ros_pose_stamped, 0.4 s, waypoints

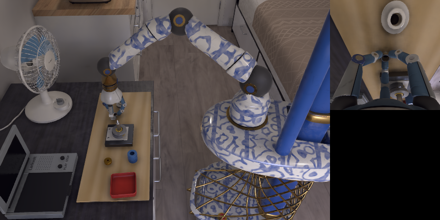R 615 4 26, 1 0 -100, -93 37 -1, 18, tips 0 -15 147, 15 9 146, -15 9 147. Base. Camera 211 856 911, 15 -71 -69, -98 -20 -1
pose: {position: {x: 0.6150, y: 0.0040, z: 0.0255}, orientation: {x: -0.561, y: 0.828, z: -0.002, w: 0.002}}
gripper: {position: 0.0177}
thumb: {thumb_x: 0.0000, thumb_y: -0.0153, thumb_z: 0.1469}
index: {index_x: 0.0153, index_y: 0.0094, index_z: 0.1463}
middle: {middle_x: -0.0149, middle_y: 0.0088, middle_z: 0.1470}
base: {forward: 0.0000, left: 0.0000, turn_left: 0.000}

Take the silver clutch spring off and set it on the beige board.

pose: {position: {x: 0.6152, y: 0.0040, z: 0.0254}, orientation: {x: -0.561, y: 0.828, z: -0.002, w: 0.002}}
gripper: {position: 0.0220}
thumb: {thumb_x: 0.0000, thumb_y: -0.0178, thumb_z: 0.1471}
index: {index_x: 0.0175, index_y: 0.0108, index_z: 0.1465}
middle: {middle_x: -0.0170, middle_y: 0.0105, middle_z: 0.1473}
